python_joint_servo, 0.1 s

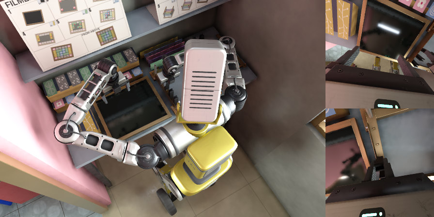R joints 85 38 -88 119 -104 90 -93, 398 -114 916, 17 -1 -99, -11 -99 0, 21. L joints 110 44 -91 108 108 -98 64, 403 167 1053, 0 0 -100, 0 -100 0, 110. Torso joints 383. Base. Camera -214 311 2049, 39 -25 -89, -56 -83 -1
right.servo_j([1.486, 0.671, -1.533, 2.077, -1.807, 1.575, -1.631])
right.gripper.move(0.021)
left.servo_j([1.926, 0.772, -1.590, 1.877, 1.884, -1.710, 1.125])
left.gripper.move(0.110)
torso.move(0.383)
base.move(0.000, 0.000, 0.000)

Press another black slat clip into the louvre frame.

right.servo_j([1.468, 0.665, -1.552, 2.076, -1.841, 1.564, -1.623])
right.gripper.move(0.000)
